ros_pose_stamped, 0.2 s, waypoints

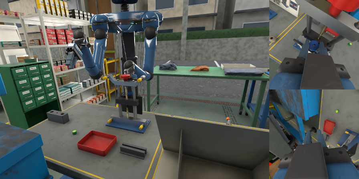R 620 -263 1123, 73 -6 -68, -68 6 -73, 22. L 568 59 935, 79 5 -61, 8 -100 2, 34. Base. Camera 1414 147 1231, -95 -6 -31, -5 100 -4
right_pose: {position: {x: 0.6201, y: -0.2632, z: 1.1225}, orientation: {x: -0.621, y: 0.676, z: -0.292, w: 0.270}}
right_gripper: {position: 0.0219}
left_pose: {position: {x: 0.5684, y: 0.0587, z: 0.9353}, orientation: {x: -0.897, y: -0.038, z: -0.441, w: 0.008}}
left_gripper: {position: 0.0342}
base: {forward: 0.0000, left: 0.0000, turn_left: 0.000}

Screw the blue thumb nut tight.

right_pose: {position: {x: 0.6214, y: -0.2635, z: 1.1217}, orientation: {x: -0.621, y: 0.676, z: -0.292, w: 0.270}}
left_pose: {position: {x: 0.5692, y: 0.0599, z: 0.9330}, orientation: {x: -0.887, y: 0.132, z: -0.438, w: -0.065}}
left_gripper: {position: 0.0003}
base: {forward: 0.0000, left: -0.0001, turn_left: 0.000}
